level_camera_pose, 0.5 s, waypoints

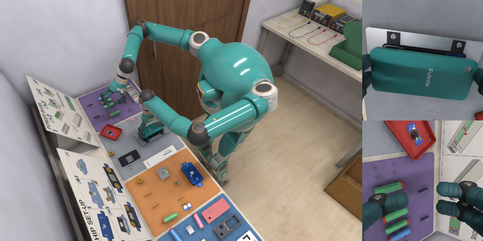R -366 871 818, -47 84 -26, -69 -54 -49, 29, tips 0 -24 130, 12 23 131, -12 22 131. L -154 955 719, -1 100 1, -78 0 -62, 120, tips 0 70 145, 12 -66 147, -12 -68 147. Base. Camera 1008, 0 78 63, 100 0 0
R408718455453584474431446451029t500500500i500500500m500500500 L461739430499600501422500438120t500500500i500500500m500500500 B500500500

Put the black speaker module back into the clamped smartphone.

R409718455453584474431446451029 L461741430499600501422500437104t500487503i500511502m500509502
